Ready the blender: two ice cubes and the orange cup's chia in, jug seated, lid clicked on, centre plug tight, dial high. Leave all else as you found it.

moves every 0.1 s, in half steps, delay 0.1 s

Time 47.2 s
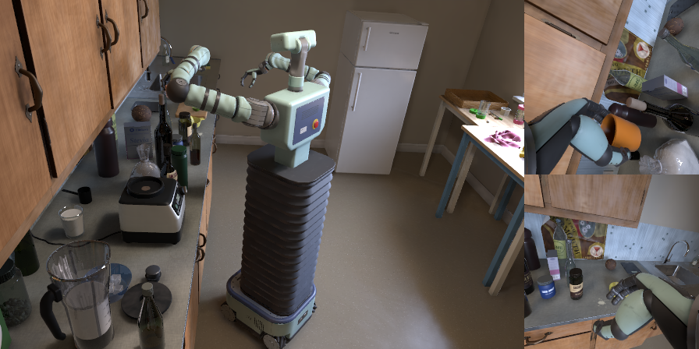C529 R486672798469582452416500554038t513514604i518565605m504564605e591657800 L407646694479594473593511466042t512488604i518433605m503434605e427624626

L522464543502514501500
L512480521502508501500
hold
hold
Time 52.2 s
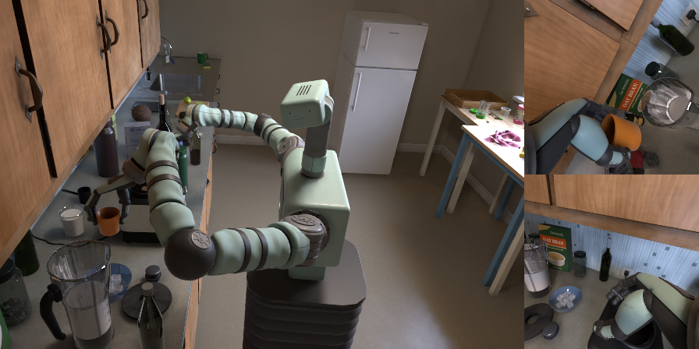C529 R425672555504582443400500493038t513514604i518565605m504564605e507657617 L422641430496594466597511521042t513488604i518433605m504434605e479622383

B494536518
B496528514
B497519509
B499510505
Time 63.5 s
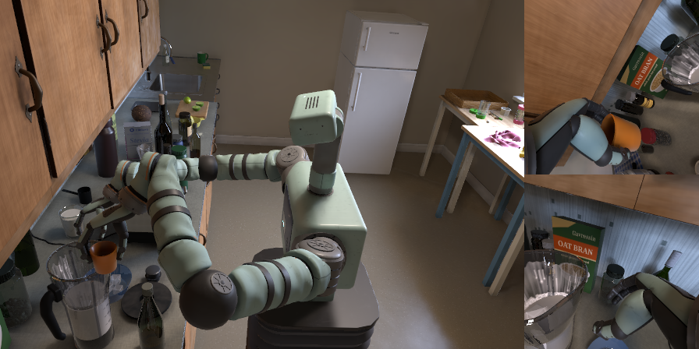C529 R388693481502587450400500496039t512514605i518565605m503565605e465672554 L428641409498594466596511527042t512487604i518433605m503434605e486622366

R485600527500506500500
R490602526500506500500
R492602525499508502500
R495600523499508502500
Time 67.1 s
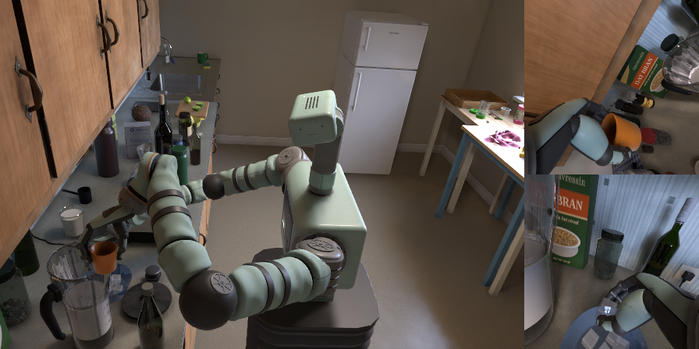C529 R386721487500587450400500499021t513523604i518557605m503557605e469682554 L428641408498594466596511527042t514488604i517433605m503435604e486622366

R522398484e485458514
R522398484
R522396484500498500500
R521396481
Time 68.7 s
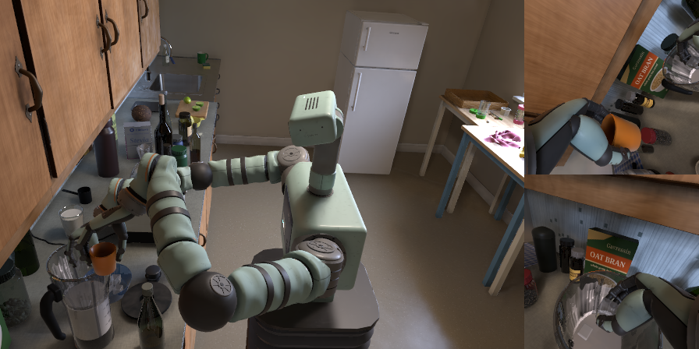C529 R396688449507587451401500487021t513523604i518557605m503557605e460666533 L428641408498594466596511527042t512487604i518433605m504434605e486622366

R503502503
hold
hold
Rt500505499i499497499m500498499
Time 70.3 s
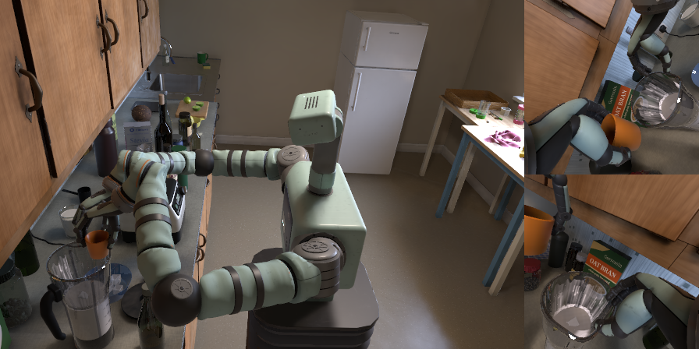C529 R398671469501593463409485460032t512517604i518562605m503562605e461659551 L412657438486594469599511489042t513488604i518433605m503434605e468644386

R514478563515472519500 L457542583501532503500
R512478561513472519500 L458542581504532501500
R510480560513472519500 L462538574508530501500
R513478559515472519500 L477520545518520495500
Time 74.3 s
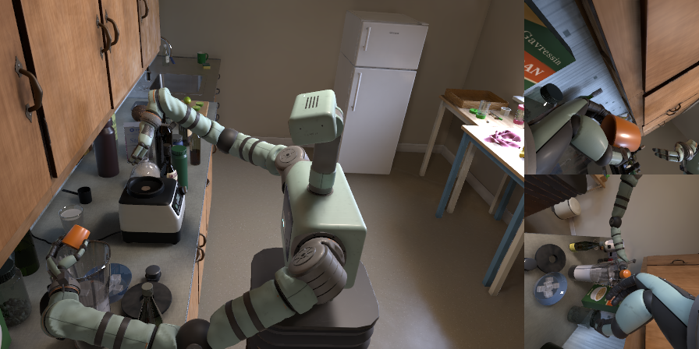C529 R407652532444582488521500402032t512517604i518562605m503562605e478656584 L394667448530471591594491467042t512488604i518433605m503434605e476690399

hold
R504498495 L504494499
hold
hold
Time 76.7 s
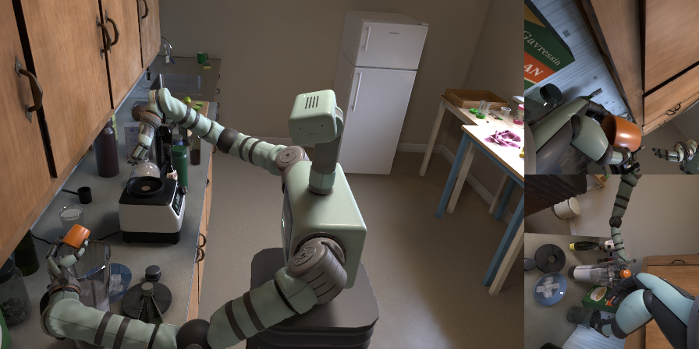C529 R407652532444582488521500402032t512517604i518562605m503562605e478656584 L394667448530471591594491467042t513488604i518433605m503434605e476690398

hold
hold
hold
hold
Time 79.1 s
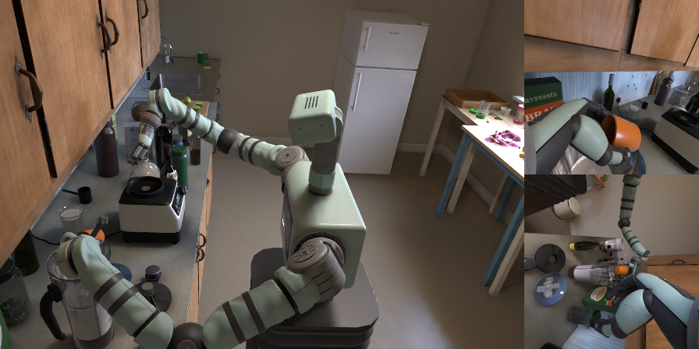C529 R407652532444582488521500402032t512517604i518562605m503562605e478656584 L402669449517567572598496481042t513488604i518433605m503434605e476672378

L545468411452468493500
L545470411452468491500
L544470413451466491500
L544470415451466491500
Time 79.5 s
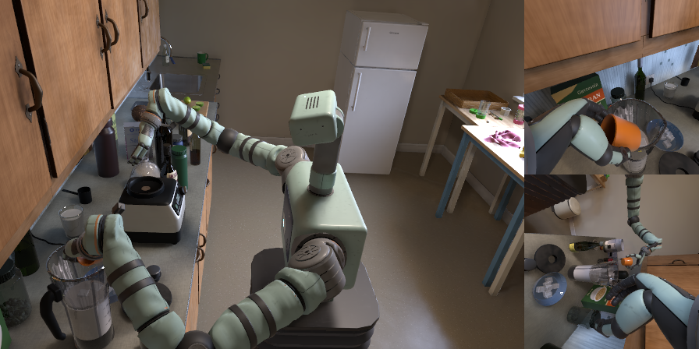C529 R407652531444582488521500402032t512517604i518562605m503562605e478656584 L411664429505589546599489510042t513488604i518433605m503434605e482655365

L543470417451466491500e520424477
L541472417451466491500e519430485
L542472415451466491500e520430490
L542472415451466491500e521430494
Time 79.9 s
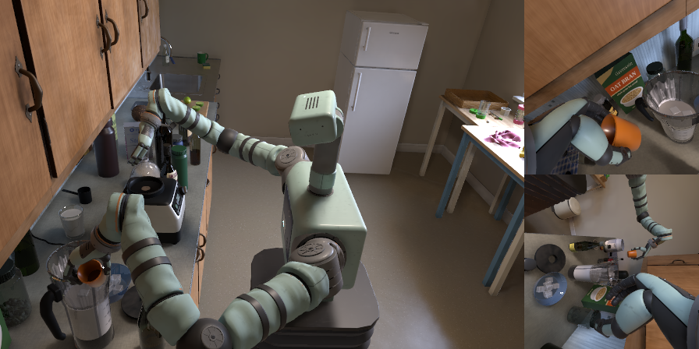C529 R407652532444582488521500402032t512517604i518562605m503562605e478656584 L419658409502599511592494539042t513488604i518433605m503434605e487638360

L541474417453466489500e520438498
L539476422455468490500
L533480437461474492500
L523484453470480495500e513456506
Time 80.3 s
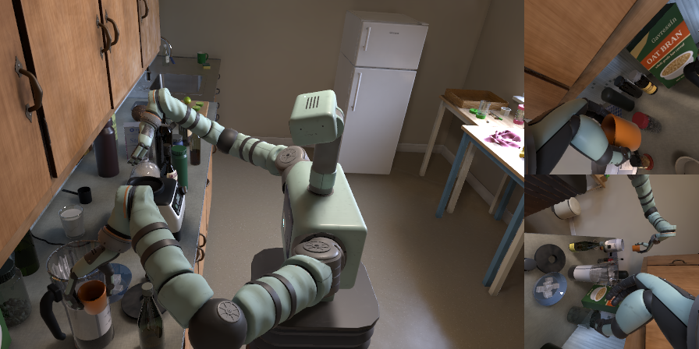C529 R407652532444582488521500402032t512517604i518562605m503562605e478656584 L428654390509597478579507561042t513488604i518433605m503434605e492626359

L515488473484490497500
hold
hold
L502498501501500498500
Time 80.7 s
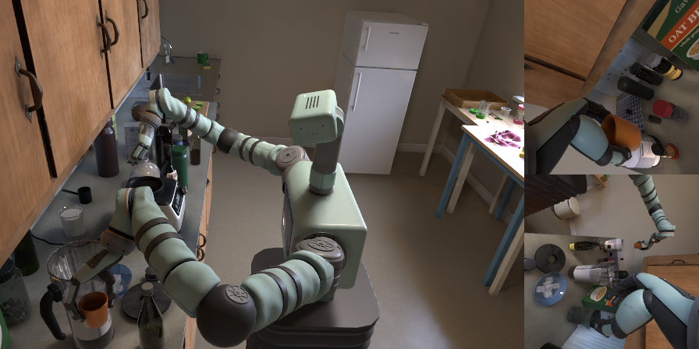C529 R407652532444582488521500402032t512517604i518562605m503562605e478656584 L430652385512594469575512565042t513488604i518433605m503434605e494622359

hold
hold
B501495497
B502486493
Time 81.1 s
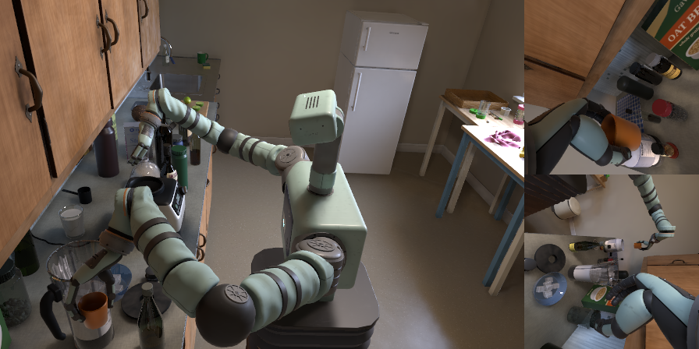C529 R407652532444582488521500402032t512517604i518562605m503562605e478656585 L430652385513594469575511565042t513488604i518433605m503434605e493622360

B504476488
Lt500486498 B505467483
B507459478
B508451474
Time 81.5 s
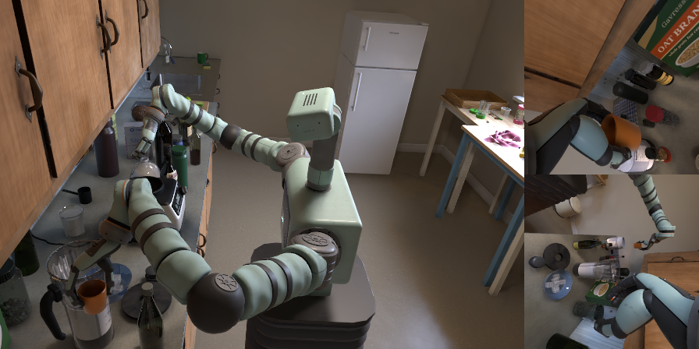C529 R408652548443582491517500401032t512517604i518562605m503562605e482656602 L424653401511594469578511562042t513488604i518433605m503434605e484622377

B508444471
B509440469
B509437467
B509435465
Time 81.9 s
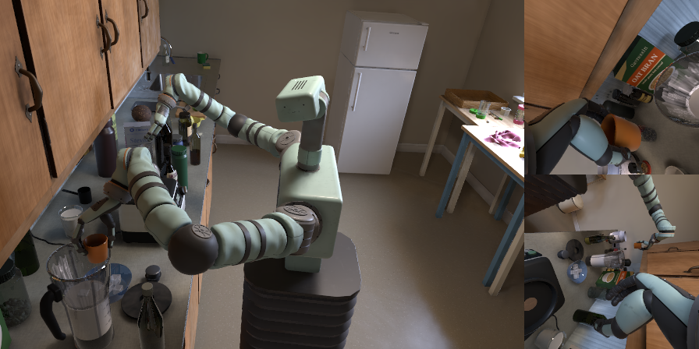C529 R410652587443582495508500400032t512517604i518562605m503562605e489656633 L413652438508594467583511554042t513488604i518433605m503434605e471622409

B510434465
B510435466
B509438467
B508442469
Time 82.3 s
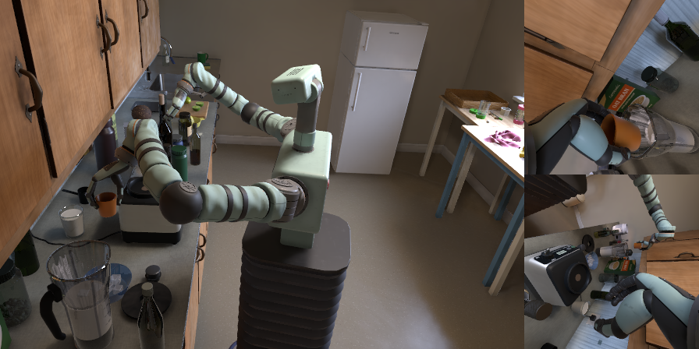C529 R419652630443582501497500400032t512517604i518562605m503562605e502656667 L406652482505594466588511545042t513488604i518433605m503434605e460622446

L504496493 B508447472
B507454476
B506462480
B505470485
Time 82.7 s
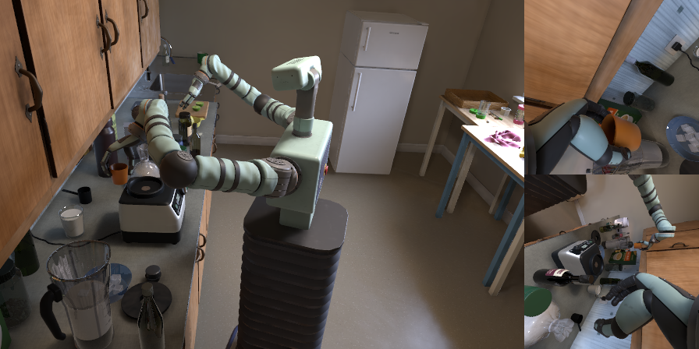C529 R429653663443582506489499401032t512517604i518562605m503562605e513656690 L403652516502594466592512538042t513488604i518433605m503434605e455622473

B503479489
B502489494
B502495497
B504493496
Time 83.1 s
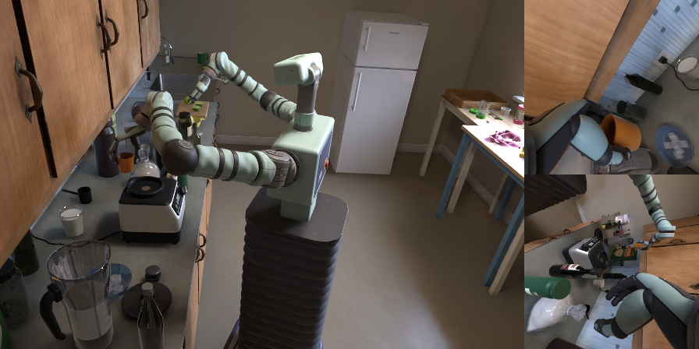C529 R432653674443582508486499401032t512517604i518562605m503562605e517656697 L403652528501594466593512535042t513488604i518433605m503434605e453623481

B508485492
B513476487
B518468482
B522460478
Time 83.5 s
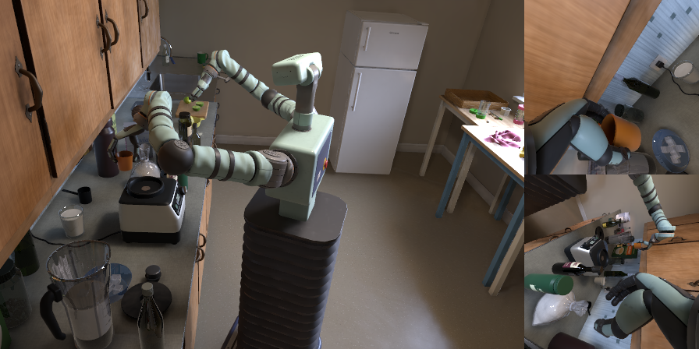C529 R434651682443582510483501402032t512517604i518562605m503562605e520656709 L400653537500594467594511532042t513488604i518433605m503434605e447622497

B525454475
B527449472
B529445469
B530442468
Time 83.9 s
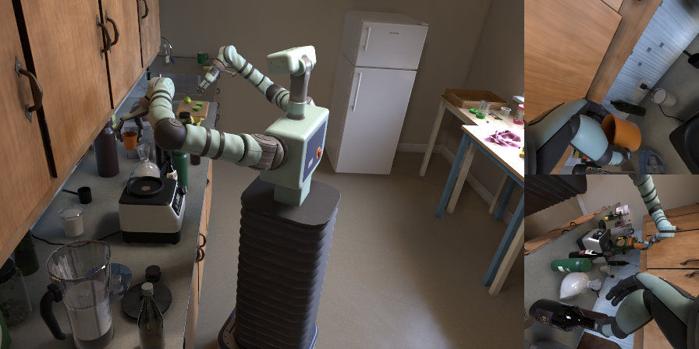C529 R439653718445582514475500403032t512517604i518562605m503562605e528656735 L393652576497594466596511524042t513488604i518433605m503434605e438622529

B530441467
B531441467
B531442468
B529443469
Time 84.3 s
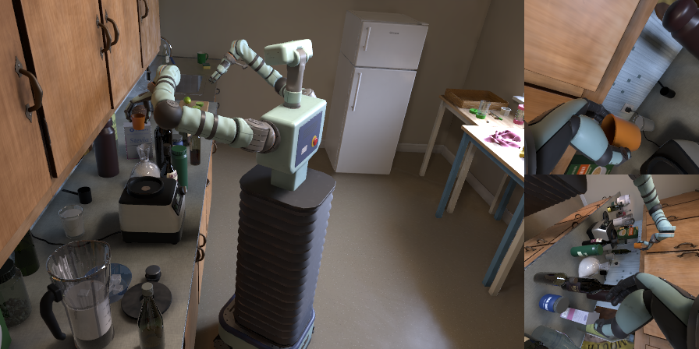C529 R451652755446582520465500406032t512517604i518562605m503562605e540656765 L391652620494594467598511514042t513488604i518433605m503434605e430622569

B527447471
B525453474
B522459477
B519465480
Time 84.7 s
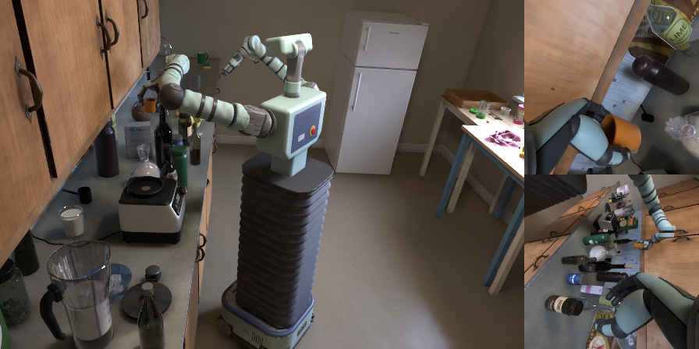C529 R464653789448582524457499410032t512517604i518562605m503562605e553656788 L392652659491594467599512506042t513488604i518433605m503434605e426622602

B515472484
B511480489
B506489494
hold
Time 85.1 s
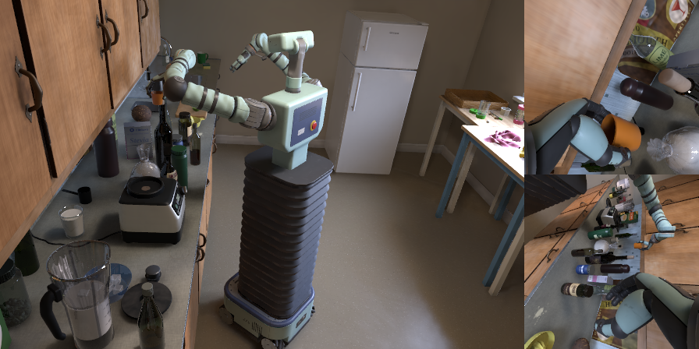C529 R471653805449582526453499412032t512517604i518562605m503562605e559656798 L394652678490594468599512501042t513488604i518433605m503434605e426622616

hold
L493514470503492499500e502498494 B500500500
L486534458503482499500e503502484
L482550450501476498500e502514473
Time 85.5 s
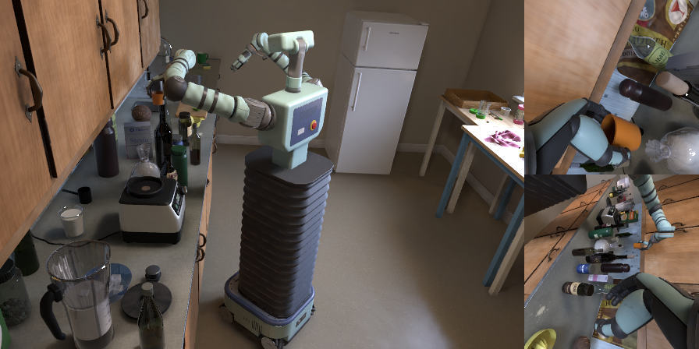C529 R471652803449582527453500412032t512517604i518562605m503562605e559656798 L392655673491595468599511506042t513488604i518433605m503434605e426622614

L477560440501472496500
L472564430503468497500
L470566421501468498500
L471564419501470498500
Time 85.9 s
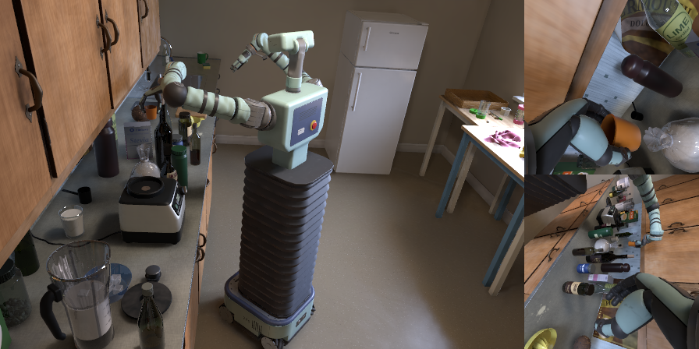C529 R471653805449582527453500412032t512517604i518562605m503562605e559656798 L387669660501595469596508528042t513488604i518433605m503434605e427627606

L469564419501472498500
L468562421500472500500
L468560423500474500500
L470560423500474500500
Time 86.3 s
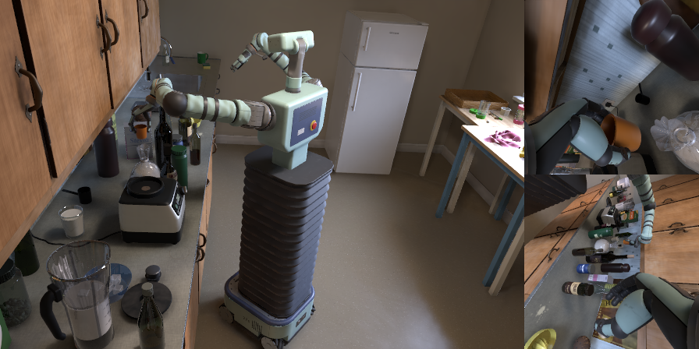C529 R471652804449582527453500412032t512517604i518562605m503562605e559656798 L379684642509595470587507549042t513488604i518433605m503434605e429633599

L470562423498474499500
L470562423497476501500e500534487
L472562422497478501500
L474564423497480501500
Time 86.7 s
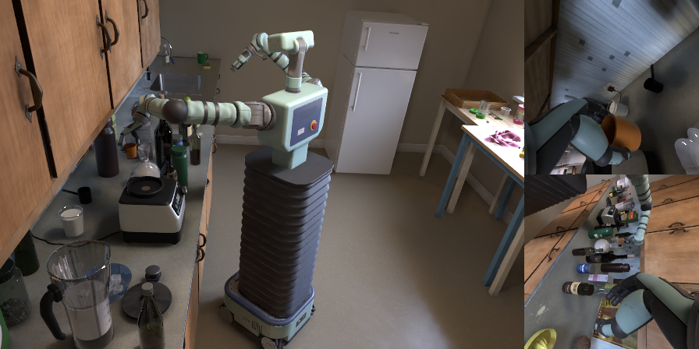C529 R471652804449582527453500412032t512517604i518562605m503562605e559656798 L372699626515595471576507564042t513488604i518433605m503434605e429640596

L475566425497482503500
L480570431499484504500
L483576436499486504500
L485580441497490503500
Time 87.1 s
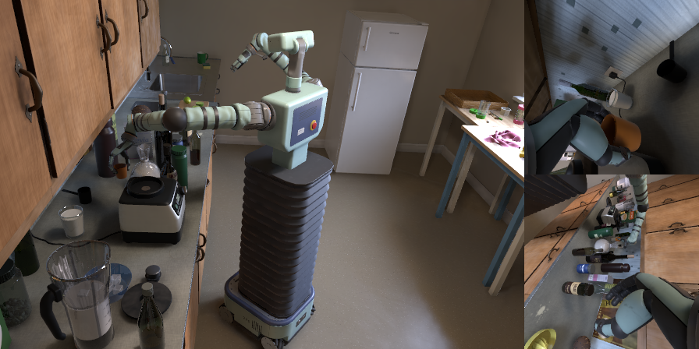C529 R471652804449582527453500412032t512517604i518562605m503562605e559656798 L366715609518594472566509574042t513488604i518433605m503434605e428647596

L488584446
L490588451499498502500
L492586458499498502500
L496576473
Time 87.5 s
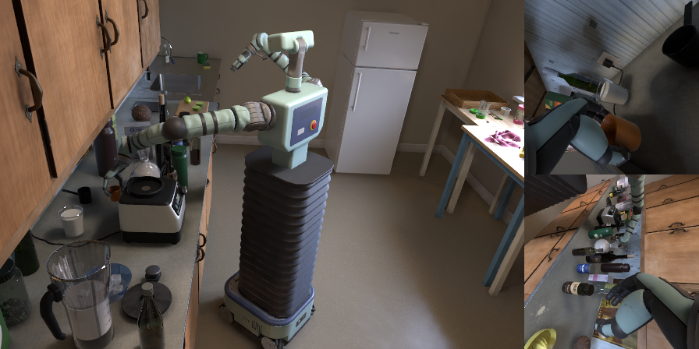C529 R471652804449582527453500412032t512517604i518562605m503562605e559656798 L363735597519594471563511577042t513488604i518433605m503434605e428659598

L498562487
L501546496501500503500
L502530501
L504514501
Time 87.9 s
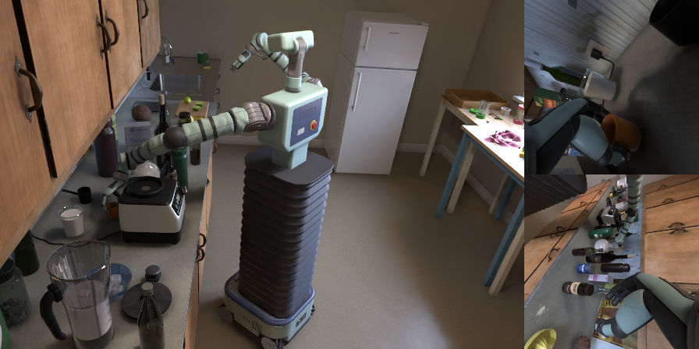C529 R471652804449582527453500412032t512517604i518562605m503562605e559656798 L362748594519594472562511578042t513488604i518433605m503434605e427667602

hold
hold
hold
L501498503t502489499i500507500m500504499
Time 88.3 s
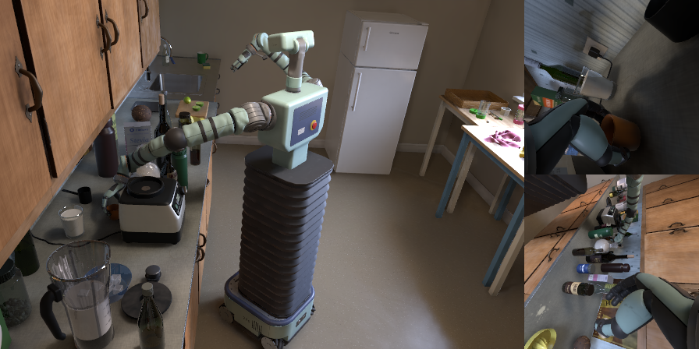C529 R471652804449582527453500412032t512517604i518562605m503562605e559656798 L362749594518594472562511578042t512487604i518433605m503434605e427668602

L501496503t501496500i500502500m500501500
Lt500501500i500499500m500499500
L502496501t500501500i500499500m500499500
L502494501t500502500i500498500m500498500
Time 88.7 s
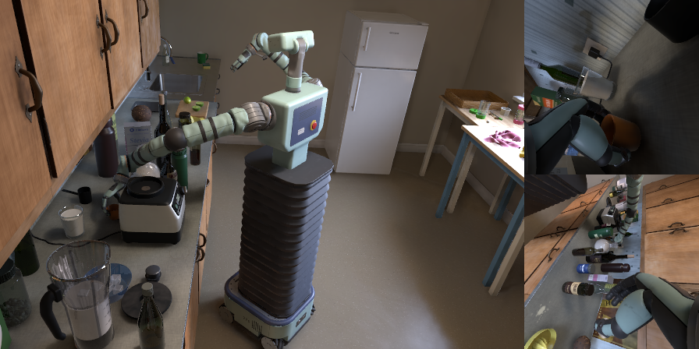C529 R471652804449582527453500412032t512517604i518562605m503562605e559656798 L362749594518594472562511577044t512489605i518431605m503433605e427667602

L504492501t500502500i500498500m500498500
L504484501t500506500i500495500m500495500
L502472501t500506500i500494500m500494500
L503448505498504499500t501505500i500496500
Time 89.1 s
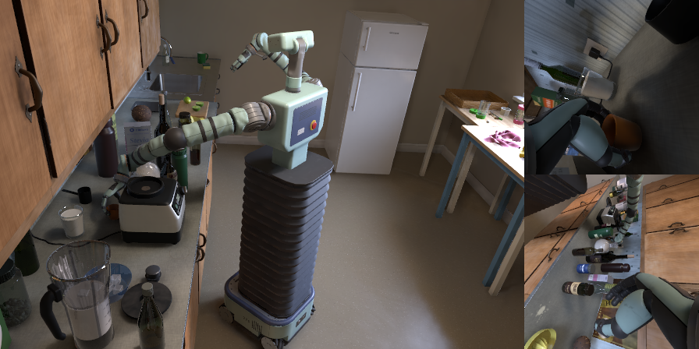C529 R471652804449582527453500412032t512517604i518562605m503562605e559656798 L362747594518594472562511577052t512493605i518427605m503429605e427665601

L502426513497508497500i500499500
L500412527495518494500e501440484
L499406542495528494500
L503406551494530492500
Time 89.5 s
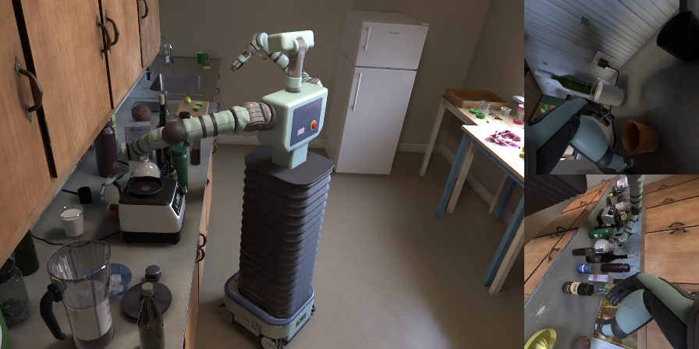C529 R471652804449582527453500412032t512517604i518562605m503562605e559656798 L362731598517593467571512570059t513496605i518425605m503426605e428653596

L507410557494532492500
L515416564495534494500
L523420566495534494500
L530426570498534493500
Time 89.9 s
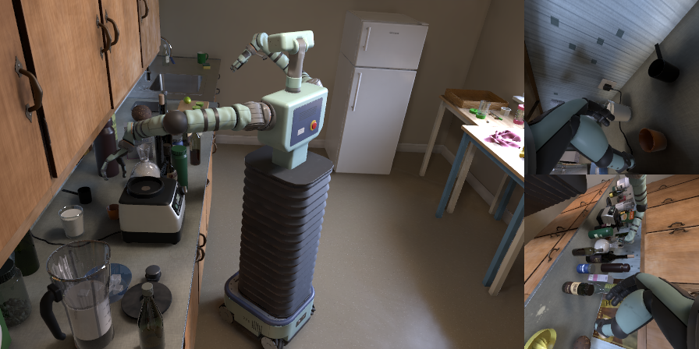C529 R471652804449582527453500412032t512517604i518562605m503562605e559656798 L364712611512591460587511549059t513496605i518425605m503426605e430643593

L537432575497536495500
L542438578497538497500
L546442580499540496500
L548444580499540496500
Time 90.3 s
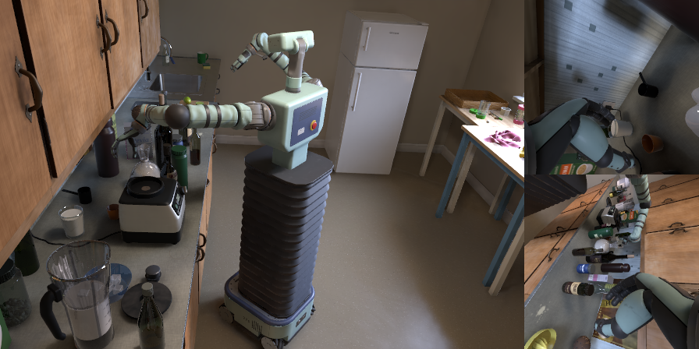C529 R471652804449582527453500412032t512517604i518562605m503562605e559656798 L370699626504590456596509526059t513496605i518425605m503426605e432639591

L548448580499542497500
L550448581500544500500
L550448581500546500500
L551450579498548499500
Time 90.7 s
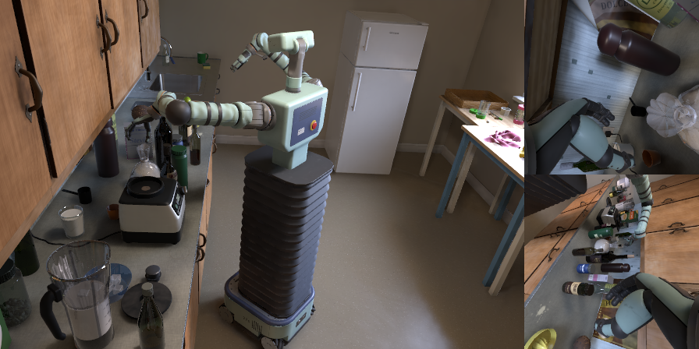C529 R471652804449582527453500412032t512517604i518562605m503562605e559656798 L382686646488589456599508489059t513496605i518425605m503426605e432634592

L551448579497550501500
L550448581499552502500
L548446580500554500500e495484515
L547444578497558501500
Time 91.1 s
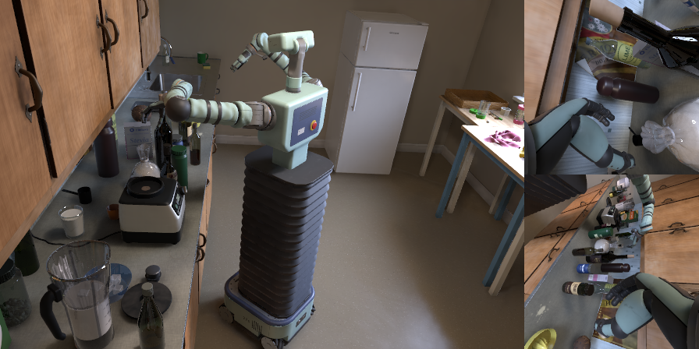C529 R471652804449582527453500412032t512517604i518562605m503562605e559656798 L392675664470588463587509452059t513496605i518425605m503426605e432631594

L545444577497560503500
L541444576497560501500
L538444573497560501500
L532446571497560503500
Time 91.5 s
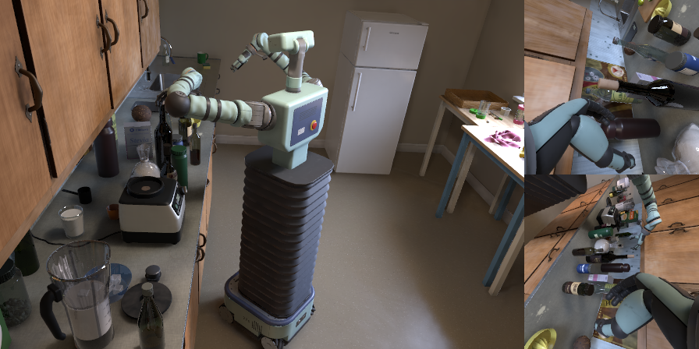C529 R471652804449582527453500412032t512517604i518562605m503562605e559656798 L401662681455586477557508418059t513496605i518425605m503426605e430629598

L530446570497560503500
L524446569499560504500
L521448567497560503500
L516450568497560503500
